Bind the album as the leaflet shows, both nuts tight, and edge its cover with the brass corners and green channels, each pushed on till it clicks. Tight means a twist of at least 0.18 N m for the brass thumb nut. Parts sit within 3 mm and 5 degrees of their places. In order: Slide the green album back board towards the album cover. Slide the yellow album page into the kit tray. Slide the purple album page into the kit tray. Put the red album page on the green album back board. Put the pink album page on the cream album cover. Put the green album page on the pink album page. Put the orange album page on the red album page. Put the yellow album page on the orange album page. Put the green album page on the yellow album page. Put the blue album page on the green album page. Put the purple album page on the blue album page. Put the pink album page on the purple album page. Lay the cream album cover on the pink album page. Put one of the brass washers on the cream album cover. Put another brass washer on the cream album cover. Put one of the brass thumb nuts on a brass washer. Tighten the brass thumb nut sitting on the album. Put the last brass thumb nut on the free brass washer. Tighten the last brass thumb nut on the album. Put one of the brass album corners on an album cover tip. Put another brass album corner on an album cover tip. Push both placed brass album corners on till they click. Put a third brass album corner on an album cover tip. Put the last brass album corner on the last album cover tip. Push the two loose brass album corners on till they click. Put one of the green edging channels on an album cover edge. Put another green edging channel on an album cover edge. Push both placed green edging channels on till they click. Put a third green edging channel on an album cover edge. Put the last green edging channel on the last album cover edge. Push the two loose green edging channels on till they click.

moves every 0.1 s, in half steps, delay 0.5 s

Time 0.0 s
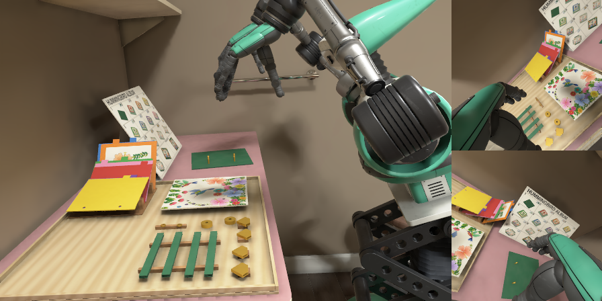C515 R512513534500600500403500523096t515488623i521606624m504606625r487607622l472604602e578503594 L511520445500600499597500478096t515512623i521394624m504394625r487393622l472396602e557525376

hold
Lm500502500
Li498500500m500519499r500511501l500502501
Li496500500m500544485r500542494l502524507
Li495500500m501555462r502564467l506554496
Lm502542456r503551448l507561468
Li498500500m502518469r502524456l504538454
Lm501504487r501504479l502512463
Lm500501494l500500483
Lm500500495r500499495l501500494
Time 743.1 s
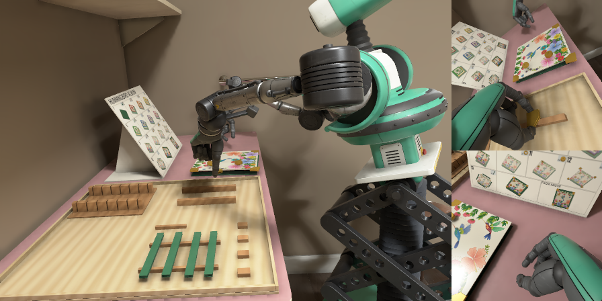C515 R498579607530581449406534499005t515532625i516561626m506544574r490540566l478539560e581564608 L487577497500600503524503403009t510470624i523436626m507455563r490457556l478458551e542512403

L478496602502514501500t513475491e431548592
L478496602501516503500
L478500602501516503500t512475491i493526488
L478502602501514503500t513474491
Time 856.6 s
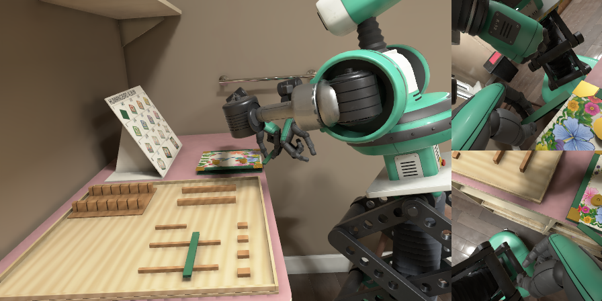C515 R557578522559567456423564495004t516533624i516560625m506544575r490540566l478539559e605564598 L534588562503600500408503538010t516466624i524441625m507441626r490457556l478458551e510541492

L494498498m500502499l501501501
hold
L496500499500502500500r500500501
L497500497t500494499l500500501
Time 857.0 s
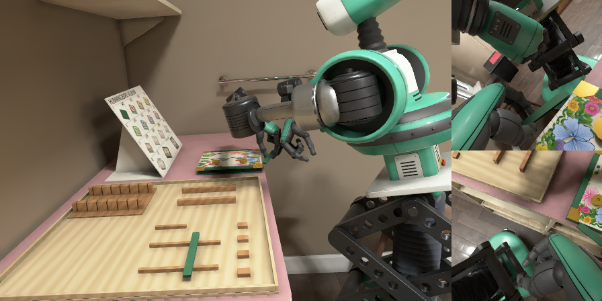C515 R557578522559567456423564495004t516533624i516560625m506544575r490540566l478539559e605564598 L534588562503600500408503538010t516466624i523440625m506441626r490457556l478458551e510541492

hold
L498498499
hold
hold
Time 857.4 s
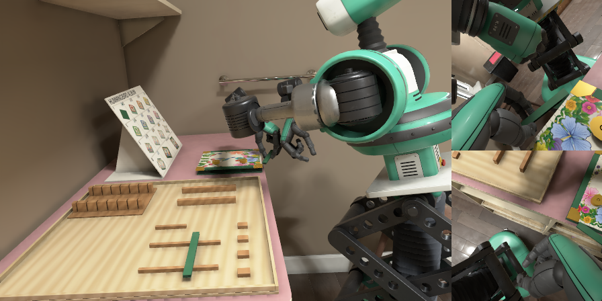C515 R557578522559567456423564495004t516533624i516560625m506544575r490540566l478539559e605564598 L533588562503600500408503538010t516466624i523440625m506441626r490458558l478459552e510540492

hold
L504500499t500489496i499506498m500504498r500501501
L509502499t501481493i499510497m500508497
L511502499t501478491i498512496m500510496r500500499l501500499
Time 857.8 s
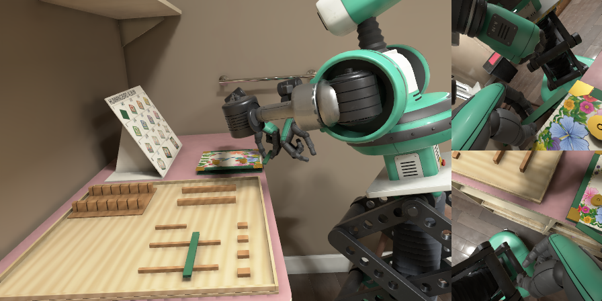C515 R557578522559567456423564495004t516533624i516560625m506544575r490540566l478539559e605564598 L532588561503600500408503539011t516466625i523440625m506441625r490458558l478459553e510540492

L510502501r500499498
L510500501500498500500l500499498
L508500500m499511495r500499498
L504500499
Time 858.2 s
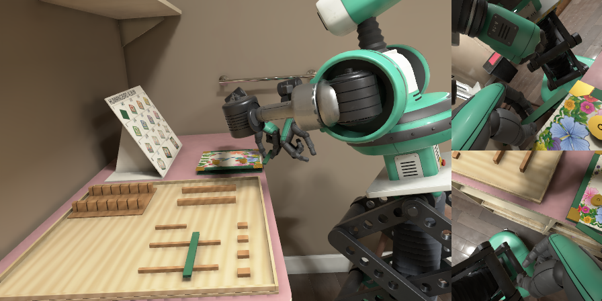C515 R557578522559567456423564495004t516533624i516560625m506544575r490540566l478539559e605564598 L533588561503600500408503539010t516466624i523440625m506441625r490458559l478459553e510540492

hold
hold
hold
L500498500503506499500
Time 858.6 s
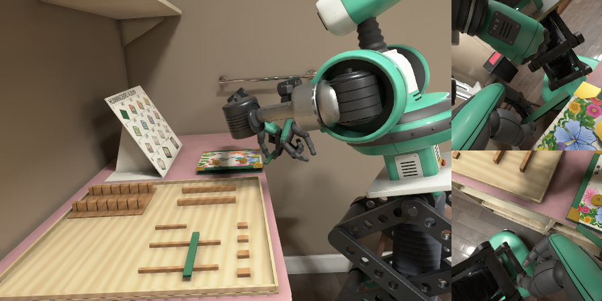C515 R557578522559567456423564495004t516533624i516560625m506544575r490540566l478539559e605564598 L535588561503600500407503538008t515464624i523441625m507441626r490457557l478459552e510541492

L500496500504510499500
L500496500504508499500
hold
L500500500500500500500
hold
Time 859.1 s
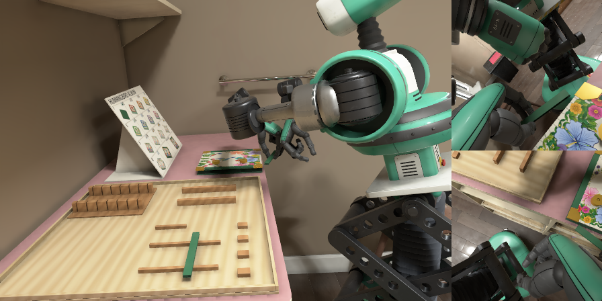C515 R557578522559567456423564495004t516533624i516560625m506544575r490540566l478539559e605564598 L535588561503600500408503538008t515464624i523441625m506441626r490457556l478458551e510541492

hold
L498498499
L496498501
hold
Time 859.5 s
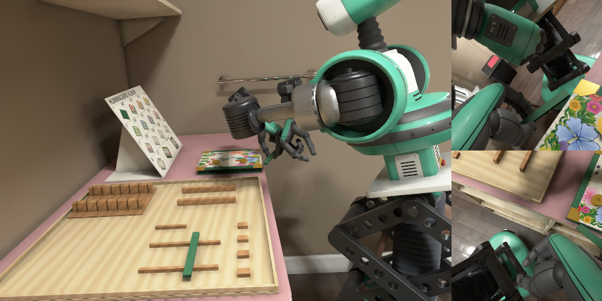C515 R557578522559567456423564495004t516533624i516560625m506544575r490540566l478539559e605564598 L535588562504600502410503543008t515464624i523441625m506441626r490457556l478458551e510541492

L496500501
hold
L496500499
hold
hold
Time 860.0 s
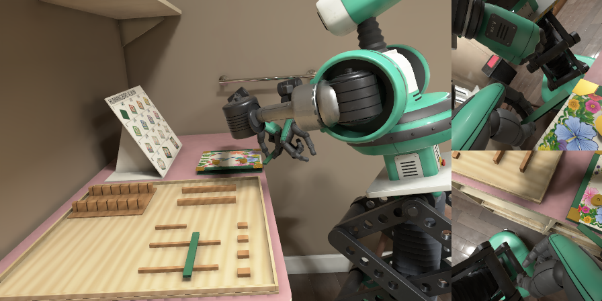C515 R557578522559567456423564495004t516533624i516560625m506544575r490540566l478539559e605564598 L535588562504600502409503542008t515464624i523441625m506441626r490457556l478458551e510541492

L500498500
hold
hold
hold
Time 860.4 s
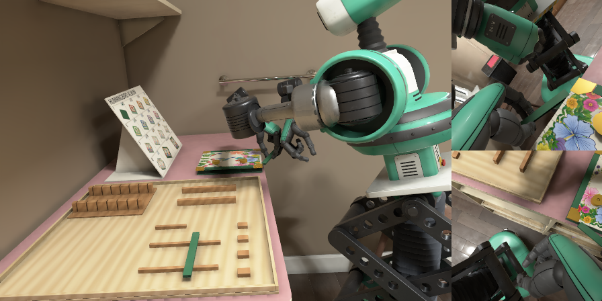C515 R557578522559567456423564495004t516533624i516560625m506544575r490540566l478539559e605564598 L534588562504600502410503542008t515464624i523441625m506441626r490457556l478458551e510541492

L500500500
L497500501
L496500501
Lt501480493
L498498499
L496498499
hold
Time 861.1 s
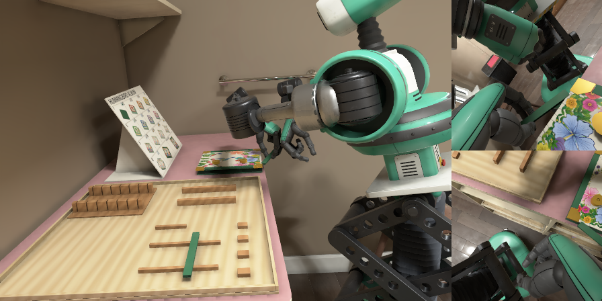C515 R557578522559567456423564495004t516533624i516560625m506544575r490540566l478539559e605564598 L534588562504600502409503542008t515464624i523441625m506441626r490457556l478458551e510541492

hold
hold
Lt501484494i499509496m499508496
Lt501487496i500507497m500507497
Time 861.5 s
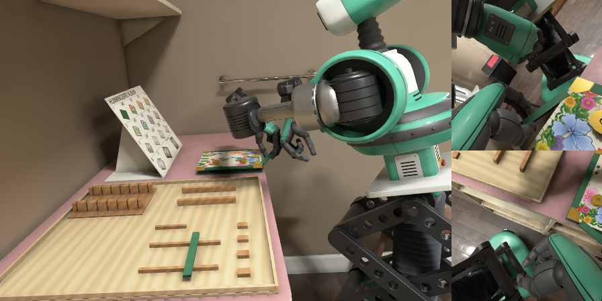C515 R557578522559567456423564495004t516533624i516560625m506544575r490540566l478539559e605564598 L533588562504600502410503542009t515465624i523441625m506442626r490457556l478458551e510541492

Lt500490497i500506498m500506498
Lt500491497i500505498m500505498
Lt500492498i499504499m499504498
Lt500493498
Lt500493498i499503499m500503498
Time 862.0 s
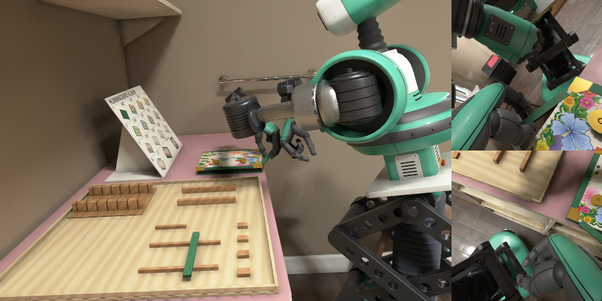C515 R557578522559567456423564495004t516533624i516560625m506544575r490540566l478539559e605564598 L533588562504600502409503542009t515465624i523441625m506442626r490457556l478458551e510541492

Lt500493498m500503499
L498498499t500494498r500500501l501501501
L498498499500502500500
L499498497r500501501
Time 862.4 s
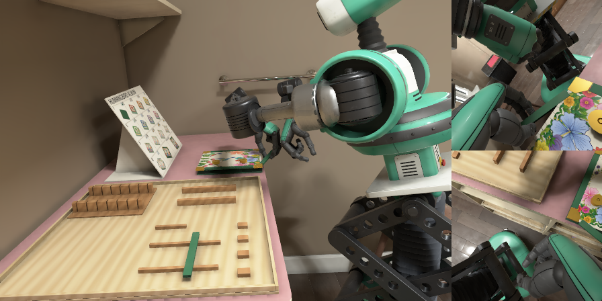C515 R557578522559567456423564495004t516533624i516560625m506544575r490540566l478539559e605564598 L533588562504600502409503542010t515467625i524441625m506442626r490457556l478458551e510541492

Lm500503499r500501501l500500501
Lt501494499
hold
hold
Li500503500
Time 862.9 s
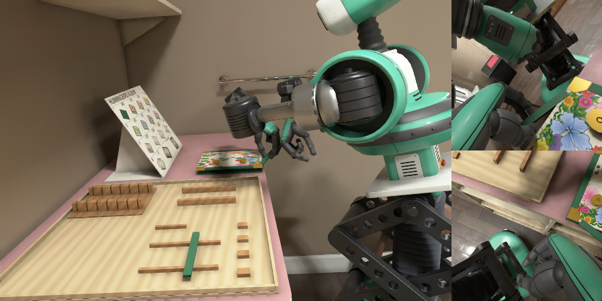C515 R557578522559567456423564495004t516533624i516560625m506544575r490540566l478539559e605564598 L533588562504600502410503543010t515467624i524441625m506442626r490457557l479459552e510541492

L499500497
hold
L501500498
hold
hold
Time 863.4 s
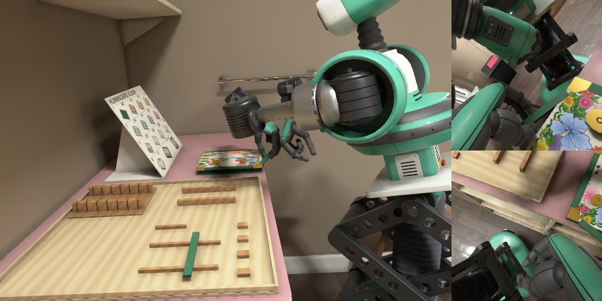C515 R557578522559567456423564495004t516533624i516560625m506544575r490540566l478539559e605564598 L533588562504600502410503543011t515467625i524441625m506442626r490458558l478459553e510541492

hold
R502498501 Lt500497499i500501499m500501499
R504498499 L503500499t499500500i499500500m500501500
R505500497 Lt500501500i500499500m500499500
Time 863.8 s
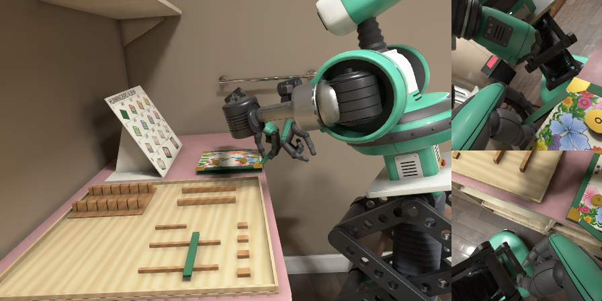C515 R557578522559567456423564495004t516533624i516560625m506544575r490540566l478539559e605564598 L532588561504600502410503543011t515467625i524441626m506441626r490458558l478459553e510541492

R505500497 L502500501499500502500t500502500i500498500m500498500
R503500497 L503498503503496511500t500502500i500497500m500497500e493486496
R503500497 L506498506506492521500t500503500i500497500m500497500
R505498497 L507496504508490528500t500503500i500496500m500495500r500500502l500501502
R505498497 L507496504509490530500r500500504l500501504
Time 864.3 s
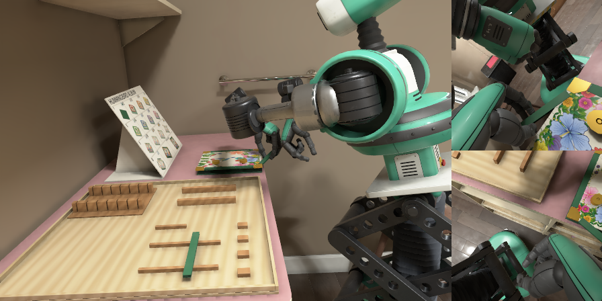C515 R557578522559567456423564495004t516533624i516560625m506544575r490540566l478539559e605564598 L533588561504600502410503543012t515468625i524440626m506441626r490458558l478459553e510541492

L506496500511494533500m500498500
R503500497 L505496497511498533500r500500503l500500503
R505500497 L503496497511498531500t500499500
R505500497 L501498496511496526500r500500502l500500502
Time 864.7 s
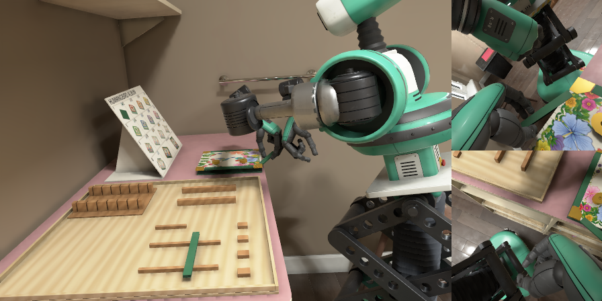C515 R558578521559567456423564495004t516533624i516560625m506544575r490540566l478539559e605565598 L533588562491599505408489539019t515471625i524437626m506437626r490458559l478459553e508538490

R503500497 L492498498505488516500i500501500
R503500497 L482498497501480504500m500500499r500500502e492490491
R503500497 L478498495500476500500r500501501l501500501
R504498499 L481498494500478500500
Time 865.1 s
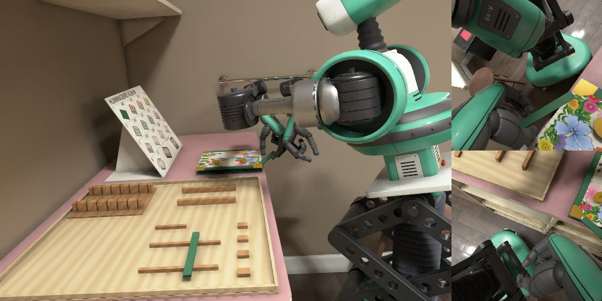C515 R559578520559567456423564495004t516533624i516560625m506544575r490540566l478539559e606565598 L533587563467594513413465534022t515472625i524435625m506435626r490458563l478460557e506534488

R505498497 L487498494500482500500r500501501l501501501
L492498493500486500500
R503500497 L492498493500488500500
R503500497 L492498491500490500500
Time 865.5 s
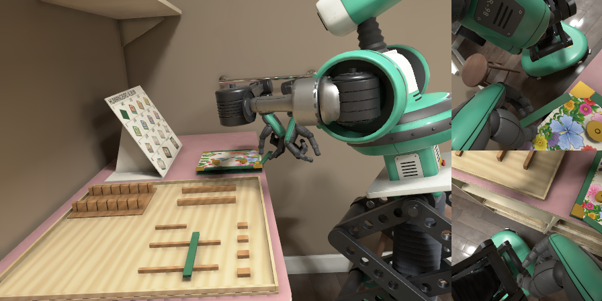C515 R559578520559567456423564495004t516533624i516560625m506544575r490540566l478539559e606565598 L530587562459591510412458522020t515471625i524436625m506435625r490458565l478460559e504532486

R505500497 L492500491500490500500
R505498497 L494500494500490500500
L495498496
L499498497500498500500m500501500
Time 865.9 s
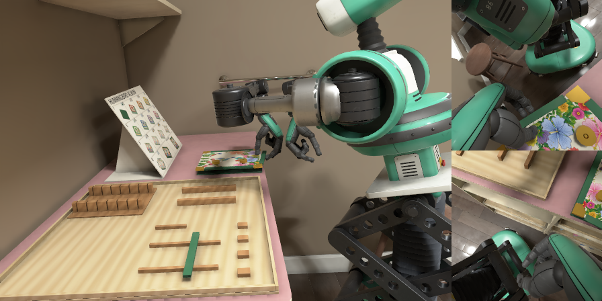C515 R560578520559567456423564495004t516533624i516560625m506544575r490540566l478539559e606565598 L528586561458590506410457513020t515471625i524436625m506435625r490459566l479461560e503532485

hold
hold
L508500509
L517500520503502499500
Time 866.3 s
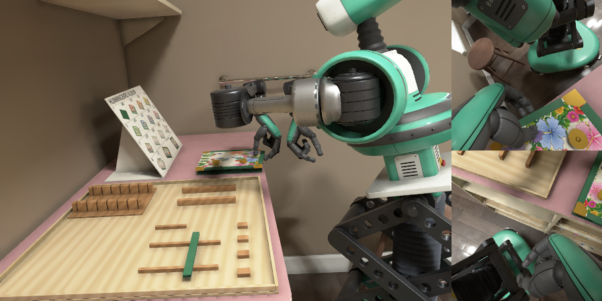C515 R561578519559567456423564495004t516533624i516560625m506544575r490540566l478539559e606565598 L526586559458591503410458506021t515471625i524436626m506434625r490459566l479461560e502532482

L518498537509504499500
L514496550515506500500
L509498557517508499500e519496527
L509498557517508499500
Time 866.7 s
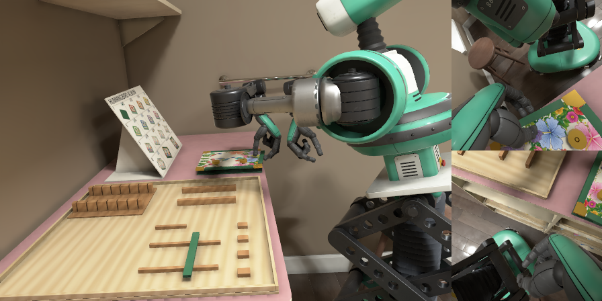C515 R561578519559567456423564495004t516533624i516560625m506544575r490540566l478539559e606565598 L526586559458591503410458506021t515471625i524436626m506435625r490459566l479461560e502532483

L509496557519508500500
L510498555517508499500
R500500500 L503498549513506500500
L498500539
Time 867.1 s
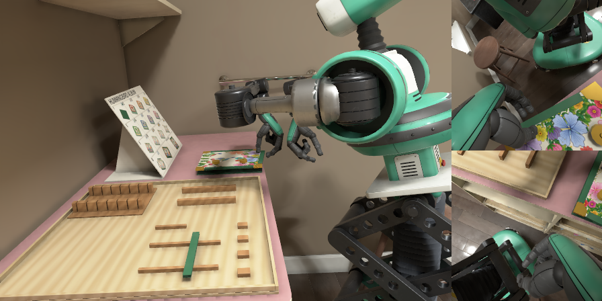C515 R561578519559567456423564495004t516533624i516560625m506544575r490540566l478539559e606565598 L530586570459590512409458506020t515471625i524436626m506435625r490459566l479461560e506533488

L492500527
L487498515
L484498503502502501500
L486498498
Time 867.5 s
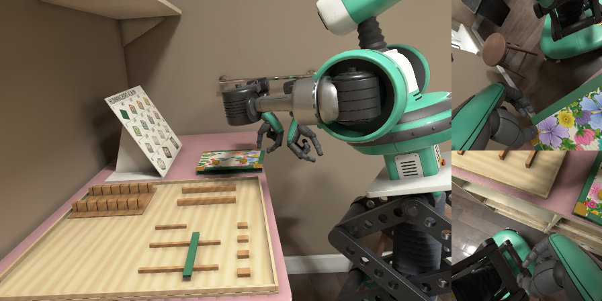C515 R561578519559567456423564495004t516533624i516560625m506544575r490540566l478539559e606565598 L531586581460589523409458506020t515471625i524436626m506435625r490459566l479461560e509533492

L492500493
L498500493
L500500492
L500498492
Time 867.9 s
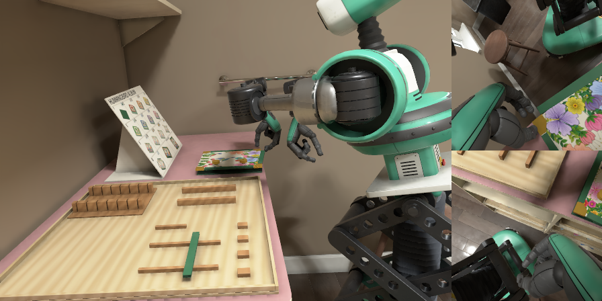C515 R561578519559567456423564495004t516533624i516560625m506544575r490540566l478539559e606565598 L529585586461588525410458506020t515471625i524436626m506435625r490459566l479461560e512533496

hold
hold
hold
L501500498
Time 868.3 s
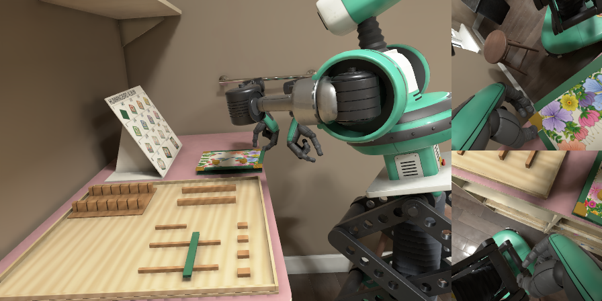C515 R561578519559567456423564495004t516533624i516560625m506544575r490540566l478539559e606565598 L528586585461588526410458506020t515471625i524436626m506435625r490459566l479461560e511533495

L503500497
L508500500
L514500502
L515500492
L514500477
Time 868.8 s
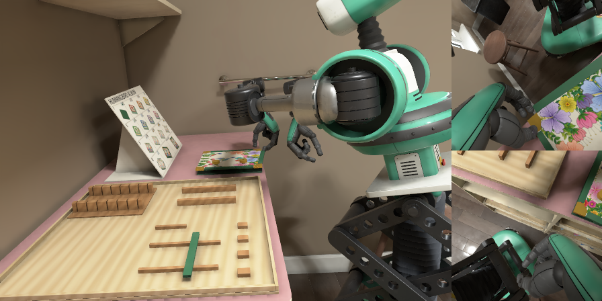C515 R561578519559567456423564495004t516533624i516560625m506544575r490540566l478539559e606565598 L528585584460588525410458506020t515471625i524436626m506435625r490459566l479461560e511534494

L506498466
L499498464e475496471
L491500474e482494478
L486500483
